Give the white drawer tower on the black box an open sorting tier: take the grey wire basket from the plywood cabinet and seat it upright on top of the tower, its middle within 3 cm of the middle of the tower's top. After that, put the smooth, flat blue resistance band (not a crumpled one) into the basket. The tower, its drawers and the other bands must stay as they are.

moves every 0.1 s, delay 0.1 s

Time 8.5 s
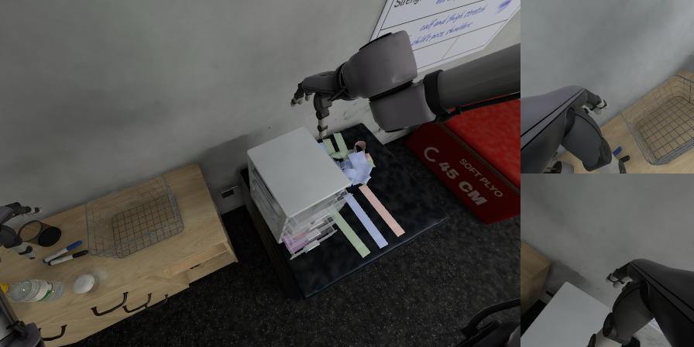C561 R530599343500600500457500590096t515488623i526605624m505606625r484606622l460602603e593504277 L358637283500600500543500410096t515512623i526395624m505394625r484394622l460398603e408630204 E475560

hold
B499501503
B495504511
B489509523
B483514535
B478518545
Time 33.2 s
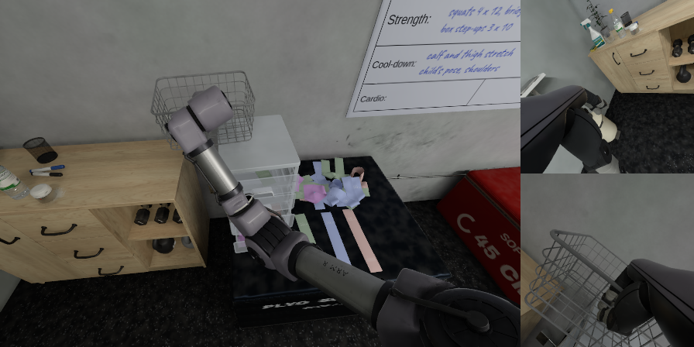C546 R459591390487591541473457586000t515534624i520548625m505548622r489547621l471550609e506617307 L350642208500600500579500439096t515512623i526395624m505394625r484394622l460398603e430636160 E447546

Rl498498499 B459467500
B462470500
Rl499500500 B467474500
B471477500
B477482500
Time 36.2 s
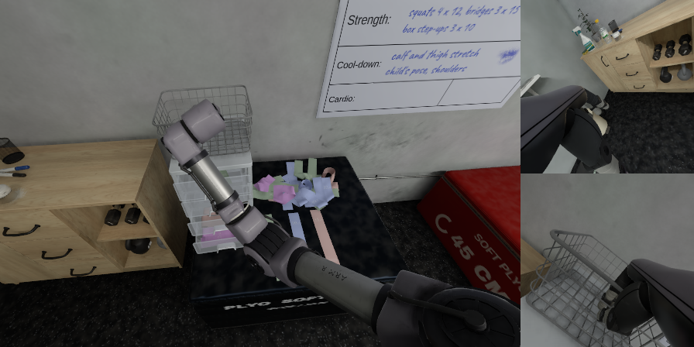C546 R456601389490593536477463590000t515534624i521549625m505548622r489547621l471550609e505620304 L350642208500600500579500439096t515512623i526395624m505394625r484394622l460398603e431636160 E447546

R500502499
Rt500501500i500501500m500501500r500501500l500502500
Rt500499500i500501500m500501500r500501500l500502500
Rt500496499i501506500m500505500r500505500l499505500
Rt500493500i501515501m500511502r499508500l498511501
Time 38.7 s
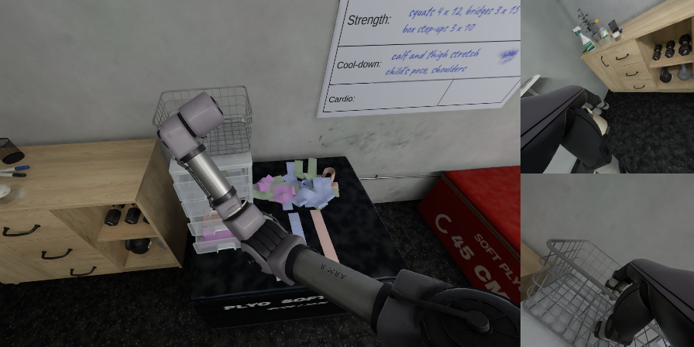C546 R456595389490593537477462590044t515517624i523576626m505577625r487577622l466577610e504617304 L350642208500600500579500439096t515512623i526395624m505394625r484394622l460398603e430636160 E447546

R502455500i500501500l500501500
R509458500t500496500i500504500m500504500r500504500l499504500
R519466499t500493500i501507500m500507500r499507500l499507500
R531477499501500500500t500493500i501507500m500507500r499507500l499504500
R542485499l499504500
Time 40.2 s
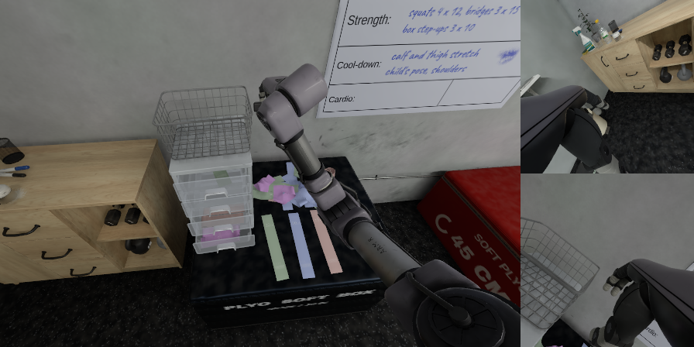C546 R507584389490592539478460589062t514508624i524585626m505586625r486586622l464586610e551618327 L350642208500600500579500439096t515512623i526395624m505394625r484394622l460398603e430636160 E447546

R505556504495502500500
R505556503495502500500
R507556502495501499500
R508556501496501499500
R509557499496501500500
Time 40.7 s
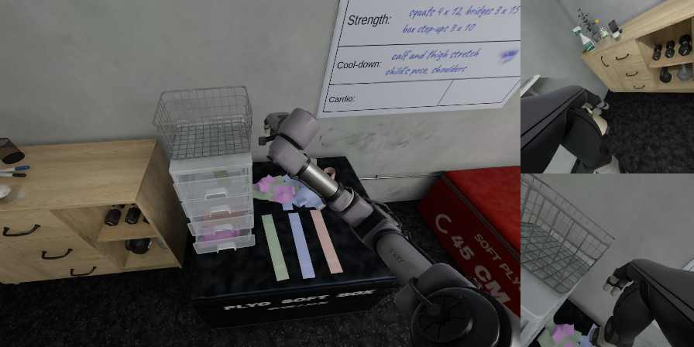C546 R510612390493595532479468592062t514508624i524585626m505586625r486586622l464586610e573625321 L350642208500600500579500439096t515512623i526395624m505394625r484394622l460398603e430636160 E447546

R510555498496501500500
R511555496495502499500
R511554495495502499500
R512555494495501500500
R513555493496501500500
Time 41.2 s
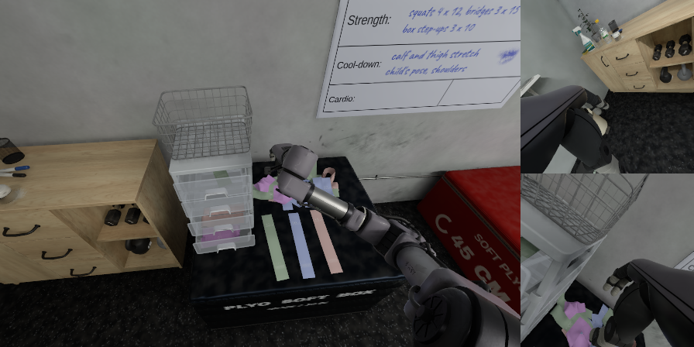C546 R515638389495597525482474595062t514508624i524585626m505586625r486586622l464586610e587630313 L350642208500600500579500439096t515512623i526395624m505394625r484394622l460398603e430636160 E447546

R515554491496501499500
R515553490496501499500
R515552489495502499500
R517552488495502499500
R518551486495502499500
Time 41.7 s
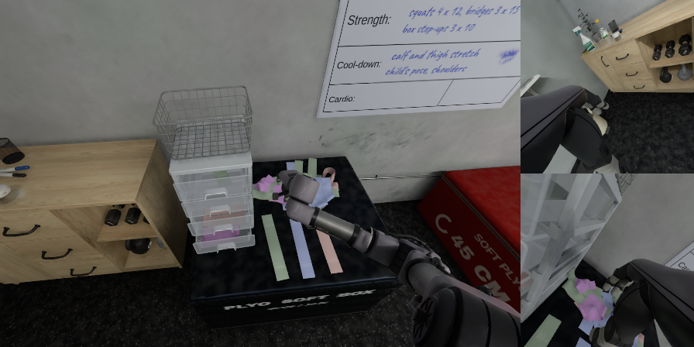C546 R522666384496598518483482597062t514508624i524585626m505586625r486586622l464586610e594636302 L350642208500600500579500439096t515512623i526395624m505394625r484394622l460398603e430636160 E447546

R520551484495501499500
R521550483495501499500
R523549481495502499500
R524547480495502499500
R524545479495502499500
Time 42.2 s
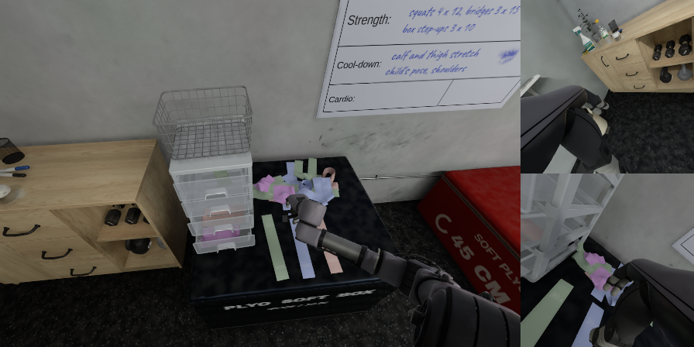C546 R534694374499600508486492599062t514508624i524585626m505586625r486586622l464586610e598640291 L350642208500600500579500439096t515512623i526395624m505394625r484394622l460398603e430636160 E447546

R522538481495502500500
R519532483496502500500
R514522488497501500500
R509515492
R504507496499500500500
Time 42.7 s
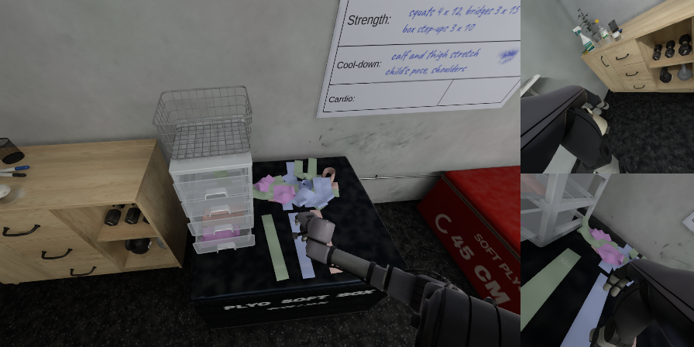C546 R544711366499600501489499599062t514508624i524585626m505586625r486586622l464586610e602642283 L350642208500600500579500439096t515512623i526395624m505394625r484394622l460398603e430636160 E447546

hold
hold
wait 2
R500504500
R500508500
R500514500
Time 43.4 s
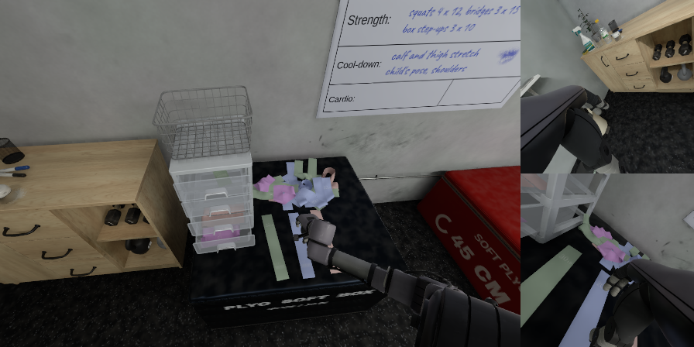C546 R544712365499600500489500599062t514508624i524585626m505586625r486586622l464586610e602643282 L350642208500600500579500439096t515512623i526395624m505394625r484394622l460398603e430636160 E447546

R500519500
R501523499
R500523499
R500521499
R500517500
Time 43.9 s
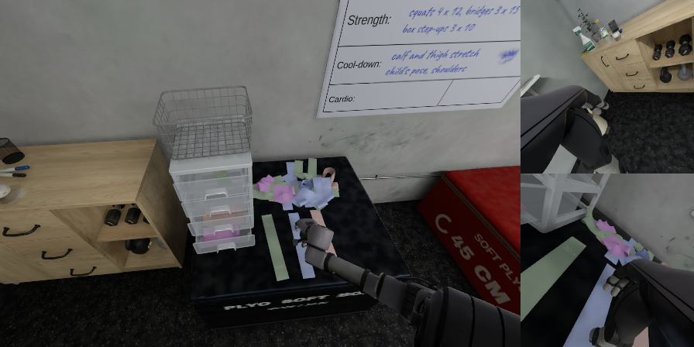C546 R545722365500600500489500599062t514508624i524585626m505586625r486586622l464586610e596647279 L350642208500600500579500439096t515512623i526395624m505394625r484394622l460398603e431636160 E447546

R501514500
R500511500
R499507500
R500504500
R500504500
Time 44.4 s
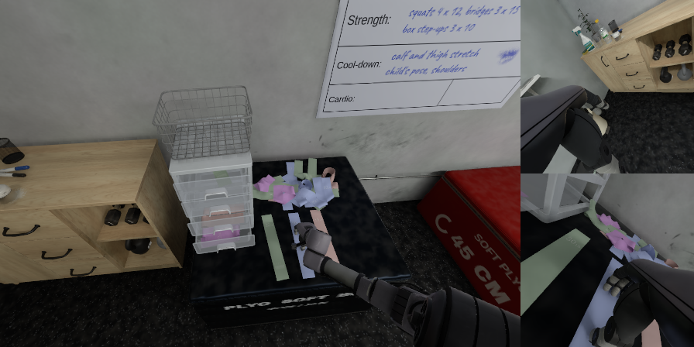C546 R544728365499600501489499599062t514508624i524585625m505585625r486586622l464586610e591650278 L350642208500600500579500439096t515512623i526395624m505394625r484394622l460398603e430636160 E447546

Rt501501501
Ri500502500m500501501
Rm500502501
Rt501503500i500499500m500499501r500498500l500499500
Rt501504500i500495500m500496501r500495500l501496500
Rm500495500
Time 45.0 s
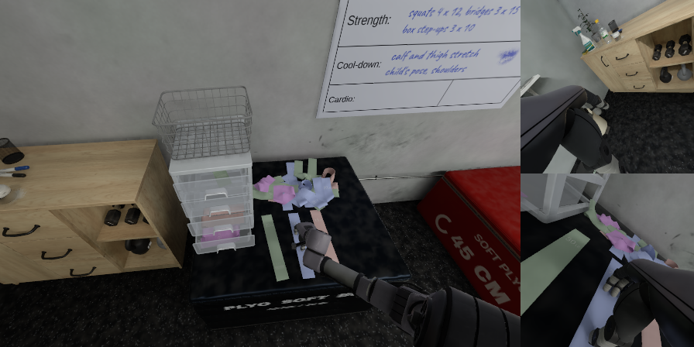C546 R544728365499600501489499599063t514506625i524584625m505584625r486586622l464586610e591650278 L350642208500600500579500439096t515512623i526395624m505394625r484394622l460398603e430636160 E447546

Rt501505500i500495500m500495500r500495500l501496500
Ri500495500m500495500r500495500l501496500
R501504497m500495500r500495500
Rt501505500i500495500m500495500r500495500l501497500
Rt501506500i500495500m500495500r500495500l501497500
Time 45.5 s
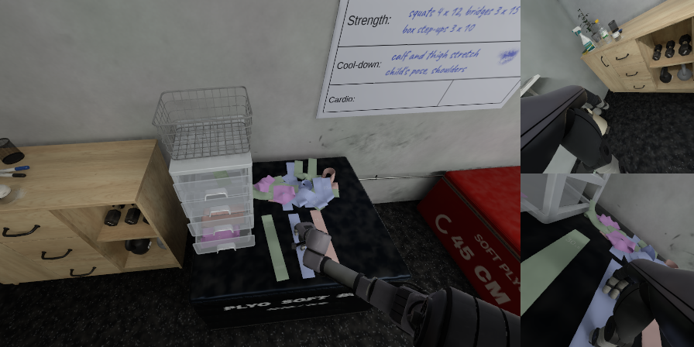C546 R544728366499600501489499599057t514507624i523579626m505579625r487577622l465579610e591650278 L350642208500600500579500439096t515512623i526395624m505394625r484394622l460398603e430636160 E447546

Ri499495500m500495500r500495500l501497500
Rt500506500i499495500m500495500r500495500l501497500
Rt500506500i499494500m500495500r500495500l501497500
Rt500506500i499494500m500495500r500495500l501496500
Rt501506500i499493500m500495500r500495500
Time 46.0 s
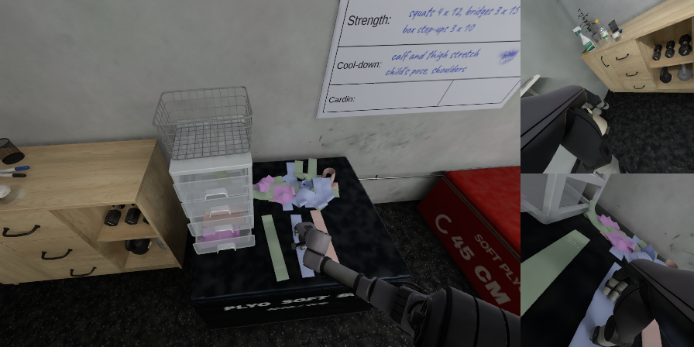C546 R544728366499600501489499599049t514510624i523575626m505573625r487569622l466574610e591650278 L350642208500600500579500439096t515512623i526395624m505394625r484394622l460398603e431636160 E447546

Rt501507500i499493499m500495500r500495500l501496500
Ri499492499m500494500r500495500l501496500
Rt500507500i500498499m500494500r500495500l501495500
Rm500494500r500495500l501494500
Rt500507500m500494500r500495500l501494500
